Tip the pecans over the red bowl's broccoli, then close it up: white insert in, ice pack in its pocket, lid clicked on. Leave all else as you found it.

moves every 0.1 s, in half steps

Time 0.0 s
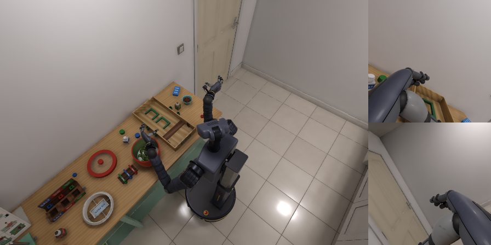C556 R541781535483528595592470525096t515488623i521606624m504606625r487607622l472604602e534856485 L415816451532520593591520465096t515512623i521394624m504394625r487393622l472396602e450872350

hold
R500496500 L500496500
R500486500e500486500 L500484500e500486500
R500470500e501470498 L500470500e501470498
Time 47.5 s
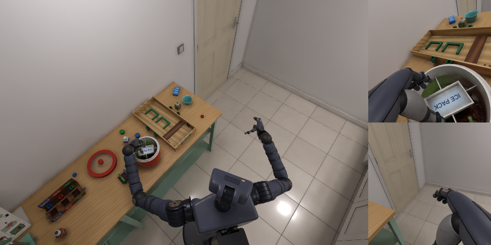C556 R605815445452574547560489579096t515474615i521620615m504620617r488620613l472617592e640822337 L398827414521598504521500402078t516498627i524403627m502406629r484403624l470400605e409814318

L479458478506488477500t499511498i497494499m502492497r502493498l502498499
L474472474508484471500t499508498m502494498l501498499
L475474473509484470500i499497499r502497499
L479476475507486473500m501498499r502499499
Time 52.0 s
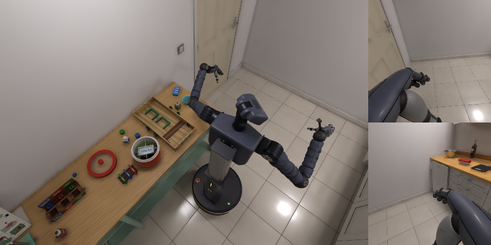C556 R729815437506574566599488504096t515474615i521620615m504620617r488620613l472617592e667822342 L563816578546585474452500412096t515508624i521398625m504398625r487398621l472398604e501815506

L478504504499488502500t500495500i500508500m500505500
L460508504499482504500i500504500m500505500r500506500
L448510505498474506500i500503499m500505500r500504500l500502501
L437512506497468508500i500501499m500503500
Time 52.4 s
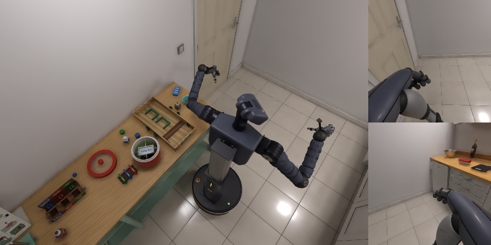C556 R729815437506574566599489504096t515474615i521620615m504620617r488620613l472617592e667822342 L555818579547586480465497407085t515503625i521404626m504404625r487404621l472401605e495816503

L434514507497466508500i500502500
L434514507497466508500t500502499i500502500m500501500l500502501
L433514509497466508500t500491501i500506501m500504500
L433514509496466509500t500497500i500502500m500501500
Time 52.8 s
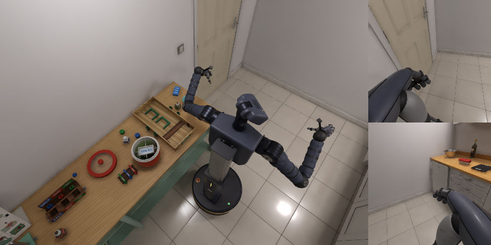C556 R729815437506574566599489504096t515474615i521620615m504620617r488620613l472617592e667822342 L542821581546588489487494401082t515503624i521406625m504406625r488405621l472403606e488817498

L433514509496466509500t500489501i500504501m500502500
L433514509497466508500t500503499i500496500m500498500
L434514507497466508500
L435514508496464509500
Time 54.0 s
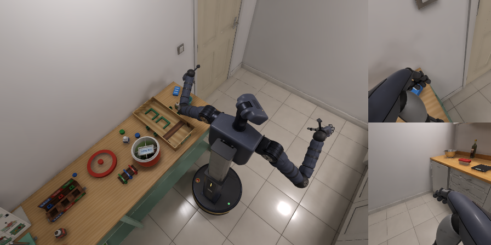C556 R729815437506574566599489504096t515474615i521620615m504620617r488620613l472617592e667822342 L495831588527595513567491426080t515501624i521405626m504406625r488405621l472404607e479817492

L434512510496466509500
L434512510496466509500
L435514508497464508500
L437514509497464508500
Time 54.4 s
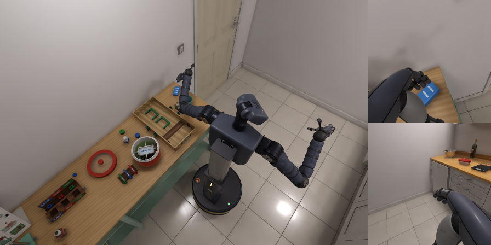C556 R729815437506574566599489504096t515474615i521620615m504620617r488620613l472617592e667822342 L480834590517597516584494447080t515501624i521405626m504406625r488405621l472404607e479814494

L436516511496466509500
L434524510496466509500
L437536509497468508500
L455554508498476506500
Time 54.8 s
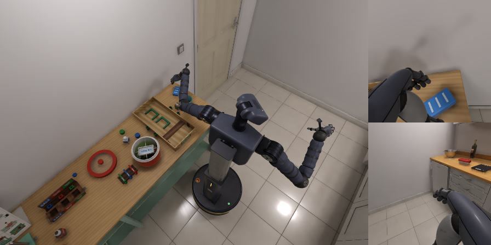C556 R729815437506574566599489504096t515474615i521620615m504620617r488620613l472617592e667822342 L467838592508598517594498467080t515501624i521405626m504406625r488405621l472404607e481811498

L472566505499484504500e510506503
L489558502500492503500
L497538500
L501518498
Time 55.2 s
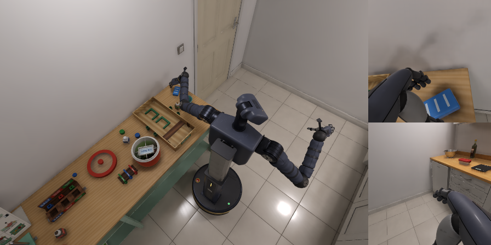C556 R729815437506575566599489504096t515474615i521620615m504620617r488620613l472617592e667822342 L462851593504599517597500477080t515501624i521405626m504406625r488405621l472404607e483813498

hold
L500500500
hold
L500502500
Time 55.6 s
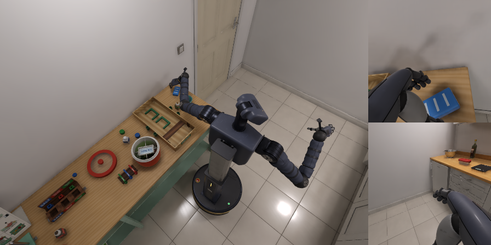C556 R729815437506574566599489504096t515474615i521620615m504620617r488620613l472617592e667822342 L462852593504598517597500477080t515501624i521405626m504406625r488405621l472404607e483813498

L500512500
L503524500
L503538500
L500548500
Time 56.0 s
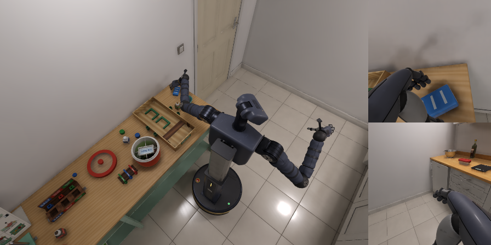C556 R729815437506574566599489504096t515474615i521620615m504620617r488620613l472617592e667822342 L462859593504599517597500477080t515501624i521405626m504406625r488405621l472404607e484815498

L500544500
L500534500
L500528500
L500522500
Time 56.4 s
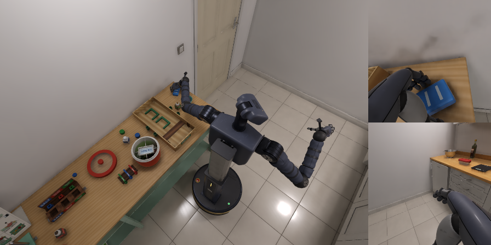C556 R729815437506574566599489504096t515474615i521620615m504620617r488620613l472617592e667822342 L462866593504599517597500477080t515501624i521405626m504406625r488405621l472404607e487816498

hold
L500502500
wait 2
Lt502486501i500509501m500508500r499509500
Lt502483502i502509501m499506501r498509500
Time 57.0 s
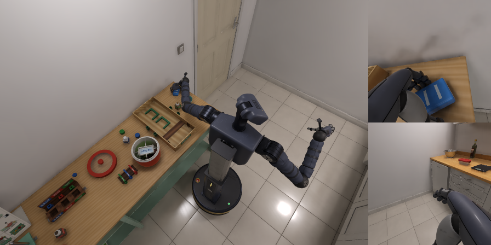C556 R729815437506574566599489504096t515474615i521620615m504620617r488620613l472617592e667822342 L462867593504598517597500477070t516495625i521410626m504410625r487410621l472404607e487817498

Lt501483501i503504501m498504502r497505502
Lt501484500i503504501m498504502r497504502
Lt501485500i502504501m499504502r498504502
Lt501484499i500504501r499506501
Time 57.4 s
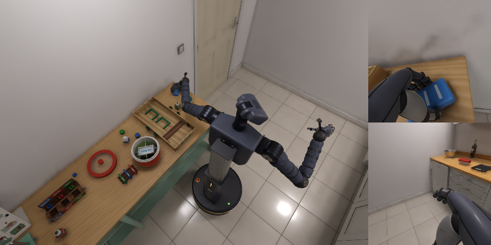C556 R729815437506574566599489504096t515474615i521620615m504620617r488620613l472617592e667822342 L462867593504598517597500477052t518480626i524413627m502413628r484414624l471404607e487817498

Lt500483498i500504501m500504502r499507501
Lt499483498r498507500
Lt497483498i500506501
Lm501506501
Lt497483497
Lr500507500
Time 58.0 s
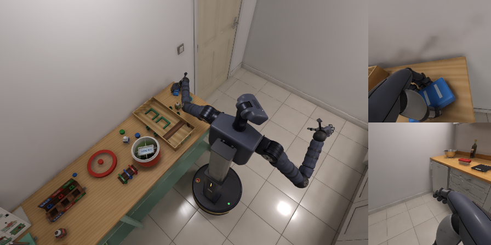C556 R729815437506574566599489504096t515474615i521620615m504620617r488620613l472617592e667822342 L462867593504598517597500477051t518479627i524412628m502413630r483415624l470404607e487817498

L498500499
L498486499
L500466500
L500434500
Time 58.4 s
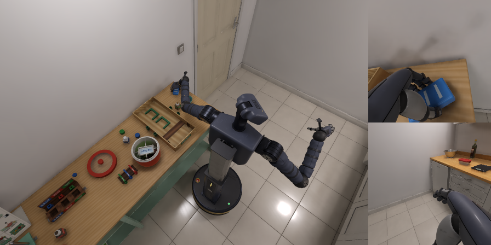C556 R729815437506575566599489504096t515474615i521620615m504620617r488620613l472617592e667822342 L462862593504599517597500477051t517479627i524412628m502413630r483415624l470405607e486816497

L501412498
L504396498501504498500
L506392495501510498500e470470501
L509396491502518497500e464474492
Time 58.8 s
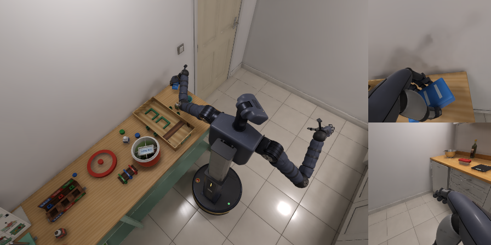C556 R729815437506575566599489504096t515474615i521620615m504620617r488620613l472617592e667822342 L463840592506598517596500472051t517479627i524412628m502413630r483415624l470405607e481811498

L515404486503526495500e466482486
L517422483505532496500
L518442481506536495500
L521460481505538493500
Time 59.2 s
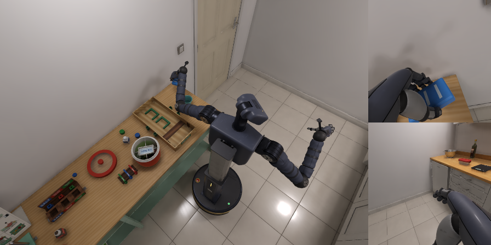C556 R729815437506574566599489504096t515474615i521620615m504620617r488620613l472617592e667822342 L467824589514597519586498449051t517479627i524412628m502413630r483414624l470405607e474809493

L522468483505536493500
L520470482507536493500
L520468482507536493500
L520468482505536493500
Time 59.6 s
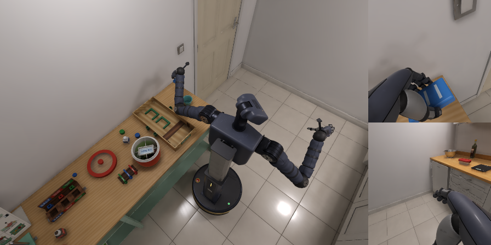C556 R729815437506575566599489504096t515474615i521620615m504620617r488620613l472617592e667822342 L472817585524595518568497427051t517479627i524412628m502413630r483414624l470405607e472812489

L520468482505536493500
L522470483506536495500
L522470483506536495500
L520470482505536493500
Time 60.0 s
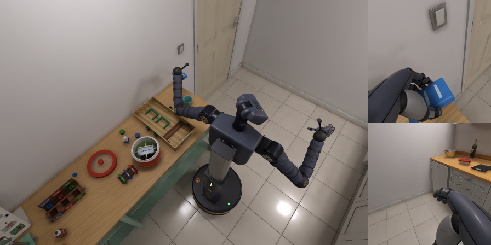C556 R729815437506575566599489504096t515474615i521620615m504620617r488620613l472617592e667822342 L477811581533593514545498411051t517479627i524412628m502413630r483414624l470405607e471813487

L520468482505536493500
L519470484506534495500
L516474487506530495500
L513480489503522495500
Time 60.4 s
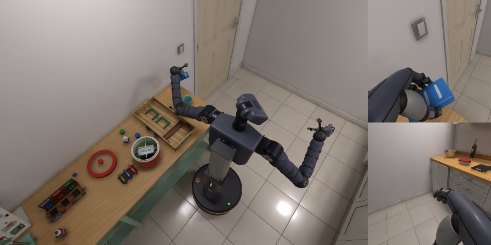C556 R729815437506575566599489504096t515474615i521620615m504620617r488620613l472617592e667822342 L481805578540591509522500402051t517479627i524412628m502413630r483414624l470405607e471812488

L507486493501514498500
L504492498501506498500
hold
L501500498500500500500
hold
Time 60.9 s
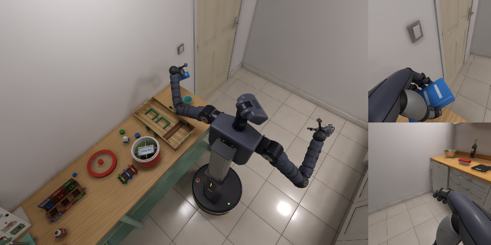C556 R729815437506575566599489504096t515474615i521620615m504620617r488620613l472617592e667822342 L482804577541591508518501402051t517479627i524412628m502413630r483414624l470405607e471812488

hold
B494500506
B484500518
B473499531
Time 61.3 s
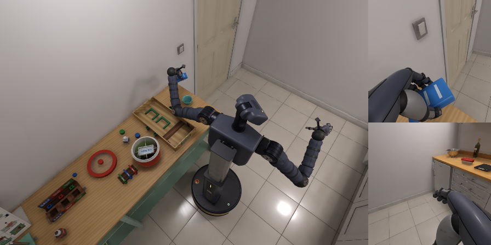C556 R726816441503575566599489507096t515474615i521620615m504620617r488620613l472617592e666822342 L474804571540591509521500402051t517479627i524412628m502413630r483414624l470405607e467812484

R492492494 L487494491 B464499541
B455498550
R497498498 L495496494 B447497559
R498500499 B441497566
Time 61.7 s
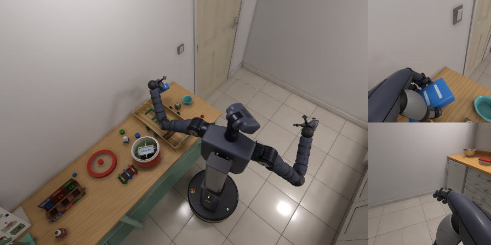C556 R702815451493575566596489524096t515474615i521620615m504620617r488620613l472617592e662822344 L432804537538591516537500407051t517479627i524412628m502413630r483414624l470405607e443812453

L499496494 B437496569
B435496572
B435496573
B437496570
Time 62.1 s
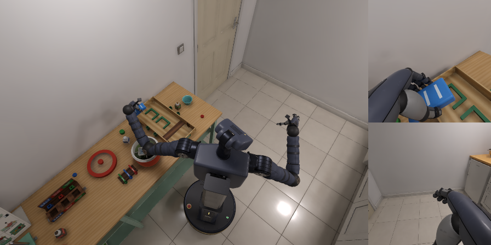C556 R674815456480575564590488542096t515474615i521620615m504620617r488620613l472617592e655822345 L392804488535591523555500416051t517479627i524412628m502413630r483414624l470405607e417812403

B441496567
B446497559
B453497551
L505498503 B462498542
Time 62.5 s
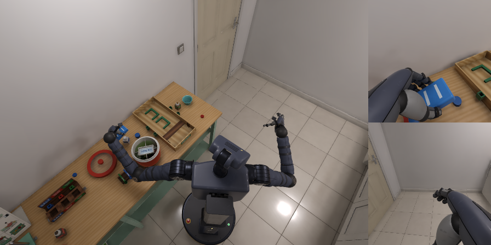C556 R644815457467574558579488560096t515474615i521620615m504620617r488620613l472617592e648822344 L361804429529591530571501429051t517479627i524412628m502413630r483414624l470405607e405812356

R505504503 B472499531
L504500508 B483499517
R505504506 L505500511 B493499508
R505504503 L505500511
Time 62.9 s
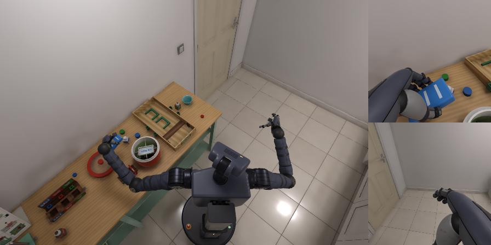C556 R638815455465574557577488563096t515474615i521620615m504620617r488620613l472617592e647822342 L357804416528591531574501433051t517479627i524412628m502413630r483414624l470405607e402812340

hold
hold
R500498497
hold
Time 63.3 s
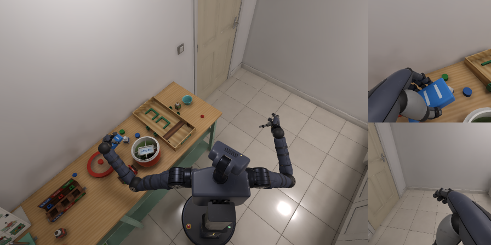C556 R638815456465574557577488563096t515474615i521620615m504620617r488620613l472617592e647822342 L357804417527591531574501433051t517479627i524412628m502413630r483414624l470405607e402812340

hold
hold
hold
hold
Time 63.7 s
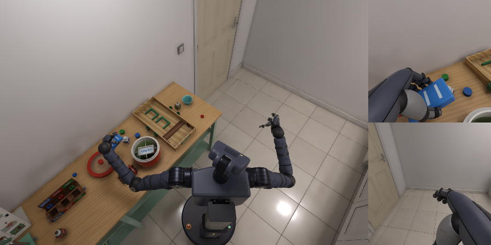C556 R638815456465575556577489563096t515474615i521620615m504620617r488620613l472617592e647822343 L357804417527591531574501433051t517479627i524412628m502413630r483414624l470405607e402812339

L514504498502506501500
L528510498502512504500
L548516498501518506500
L566524497503526507500
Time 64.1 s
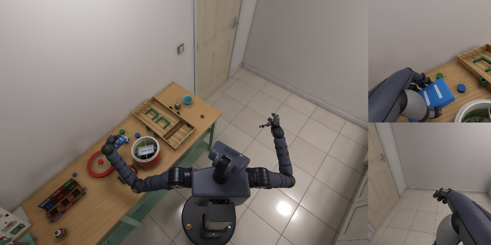C556 R638815456465575556577488563096t515474615i521620615m504620617r488620613l472617592e647822343 L363806416528591530568503427051t517479627i524412628m502413630r483414624l470405607e405816338

L576530497501532508500
L581530496499534509500
L584530499497534510500
L584532499495534511500
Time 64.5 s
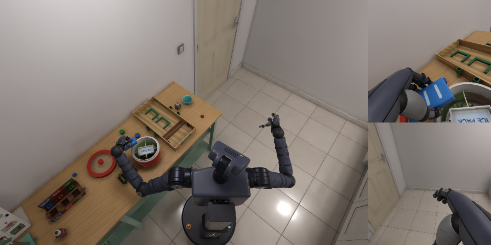C556 R638815456465575556577488563096t515474615i521620615m504620617r488620613l472617592e647822343 L381813416527594522547507412051t517479627i524412628m502413630r483414624l470405607e411824335

L584532499492532511500
L582530499492532511500
L574526499492530511500
L563522498491526509500
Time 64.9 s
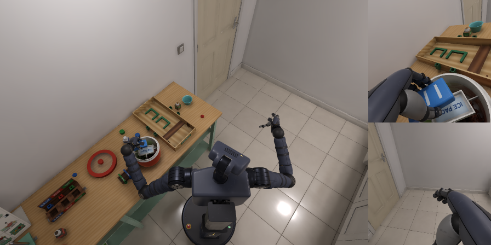C556 R638815456465575556577489563096t515474615i521620615m504620617r488620613l472617592e647822343 L398820415522597511524505403051t517479627i524412628m502413630r483414624l470405607e414827331

L547516499493518507500
L530510499495512504500
L513504499
L503500500
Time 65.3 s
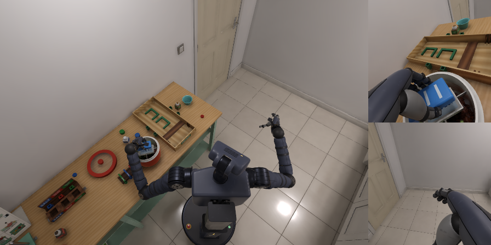C556 R638815456465575556577489563096t515474615i521620615m504620617r488620613l472617592e647822343 L405823415520598504514502401051t517479627i524412628m502413630r483414624l470405607e415827330

hold
L500498500
L500500500
L502512501500502500500
L502526501
L500534500500502503500
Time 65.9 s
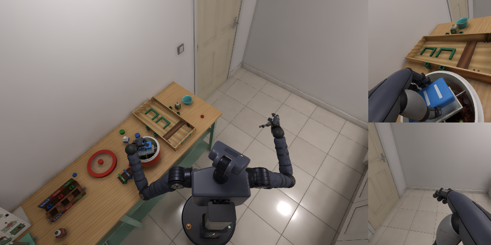C556 R638815456465575556577489563096t515474615i521620615m504620617r488620613l472617592e647822343 L406826415520598504514502401051t517479627i524412628m502413630r483414624l470405607e416828330

L500538500500504503500
L500538500500502500500
L500536500
L500530500
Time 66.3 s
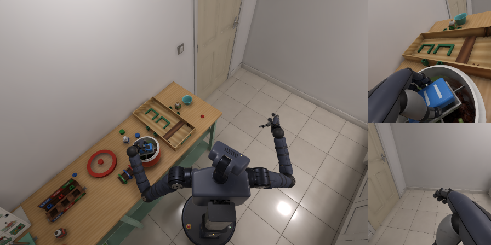C556 R638815456465575556577489563096t515474615i521620615m504620617r488620613l472617592e647822343 L406834415519598504512502401051t517479627i524412628m502413630r483414624l470405607e420831327

L500524500
L501522498
L501520498
L500512500
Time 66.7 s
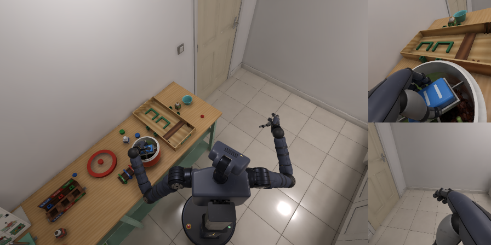C556 R638815456465574556577489563096t515474615i521620615m504620617r488620613l472617592e647822343 L406839415519598504512502401051t517479627i524412628m502413630r483415624l470405607e422833325

Lm500503500
hold
hold
hold
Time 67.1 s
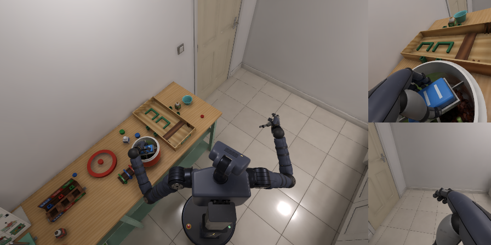C556 R638815456464574557577489563096t515474615i521620615m504620617r488620613l472617592e647822343 L406839415519598505513503401051t517479627i524412628m502414630r483415624l470405607e422833325

hold
hold
Lt498487498i500504500m500501500r500505500
Lt499496499i500501500r500502500l501500500
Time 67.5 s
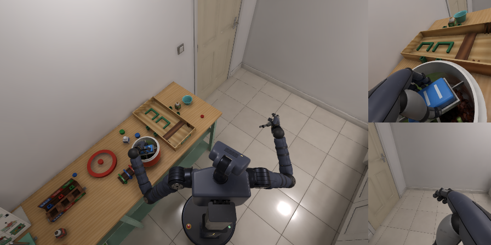C556 R638815456464574557577489563096t515474615i521620615m504620617r488620613l472617592e647822343 L406839415519598505513503401052t517479627i524412628m502413630r483415624l470405607e422833325

Lt500501500i500499500m500499500r500499500l500499500
Lt500502500i500498500m500497500r500498500l500498499
Lt500502500i500496500m500496500r499496500l500497498
Lt500503500i500496500m500494500r499495500l501497499
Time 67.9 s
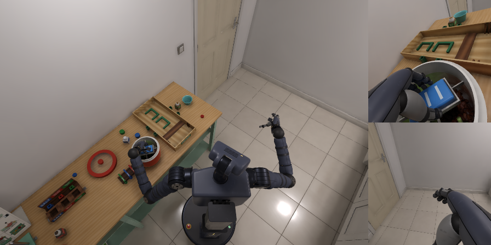C556 R638815456464574557577489563096t515474615i521620615m504620617r488620613l472617592e647822343 L406840415519598505513503401055t517482627i524411628m503413629r483414624l470405607e422833325

Lt499514497i499491498m500490497r500485499l501494497
Lt499523497i498490498m501487496r501486499
L500498500t499523497i498490497m501487495r501489498l501495497
L500488500t499514499i499492498m501494498r502493498l502496498
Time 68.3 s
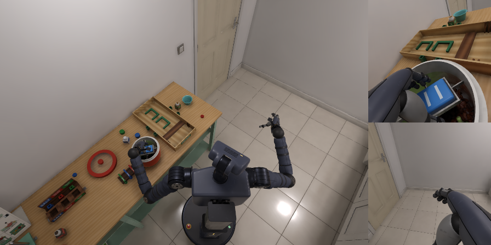C556 R638815456465575556577489563096t515474615i521620615m504620617r488620613l472617592e647822343 L405840415519598504512502401088t516502625i522400626m503399626r484398623l470399604e422833325

L500474500i499495499m501499500
L500456500t499500500m500503500r503497499
L498442499m500502500
L488436496501494498500i500499500
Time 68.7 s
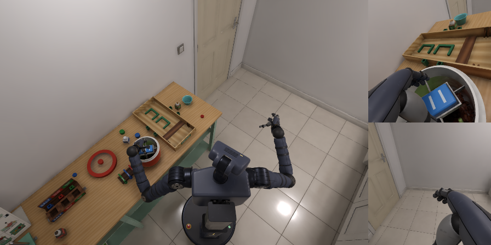C556 R638815456465574557577489563096t515474615i521620615m504620617r488620613l472617592e647822343 L405831415519598504512502401095t515507624i521395624m504399625r486394622l472396602e418830328

L470436494504486498500i500499500r501501500
L449460489506476495500r501504500l500501500
L433488484507468493500r501505500l500502501
L424500483507466493500r500504500l500503502
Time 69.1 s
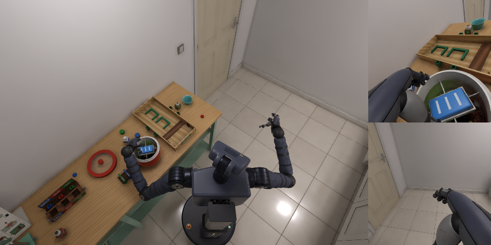C556 R638815456464574556577489563096t515474615i521620615m504620617r488620613l472617592e647822343 L395822413521597512529505405095t515507624i521394624m504399625r488397622l472397603e416828329

L422500482509464494500i500501500l500504502
L424502483509464494500i500503501l500502501
L427502482509464494500i500504501
L427500482509464494500i500504501l500500501
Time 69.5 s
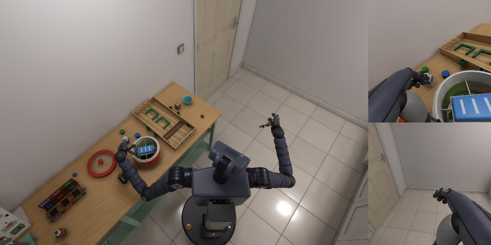C556 R638815456464574556577489563096t515474615i521620615m504620617r488620613l472617592e647822343 L378822409521595524554509417094t515507624i521397625m504399625r487399622l472400604e418830328

L424500483509464494500
L424502483507464493500l501500500
L426502484507464493500l500499500
L427500482509464494500
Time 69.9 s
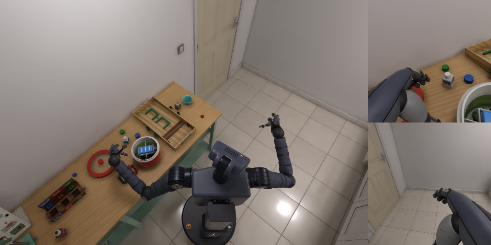C556 R638815456465574556577489563096t515474615i521620615m504620617r488620613l472617592e647822343 L361823406518591536576510435093t515507624i521400626m504399625r487399622l473401605e417830330

L428500484509464494500
L428500484509462494500
L426500484509462494500
L426500484509464494500
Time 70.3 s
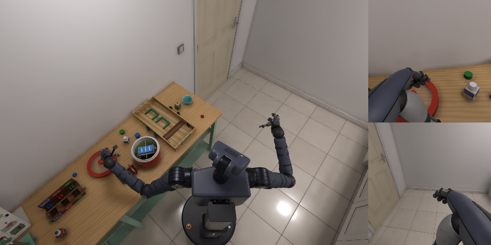C556 R638815456464574557577489563096t515474615i521620615m504620617r488620613l472617592e647822343 L345822403511588547591510460093t515507624i521400626m504399625r487399622l472400604e416829333

L427500482507464493500
L428500484507464493500
L427502485509464494500
L427504485509464494500
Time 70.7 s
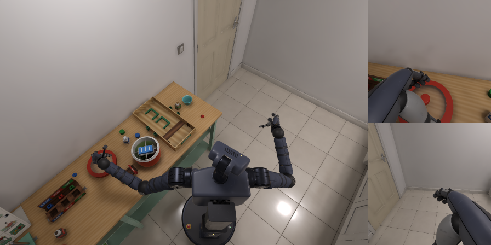C556 R638815456464574557577489563096t515474615i521620615m504620617r488620613l472617592e647822343 L328823399503584555599506487093t515507624i521400626m504399625r487399622l472400604e413825338

L428508484508464496500
L432532486508464496500
L438558488506468495500
L457576492505478496500
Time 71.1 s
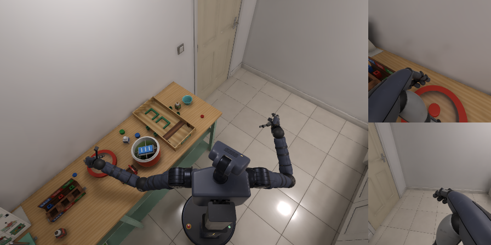C556 R638815456464574557577489563096t515474615i521620615m504620617r488620613l472617592e647822343 L312829396492581559599501513093t515507624i521400626m504399625r487399622l472400604e410822343

L478580497503488500500
L493566500
L498544499500498500500
L501520498
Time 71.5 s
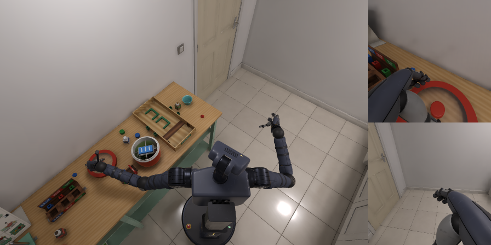C556 R638815456465575556577489563096t515474615i521620615m504620617r488620613l472617592e647822343 L309843396489580559598500518093t515507624i521400626m504399625r487399622l472400604e412824344

hold
hold
hold
L499510504t500495500i500504500m500505500r500504500
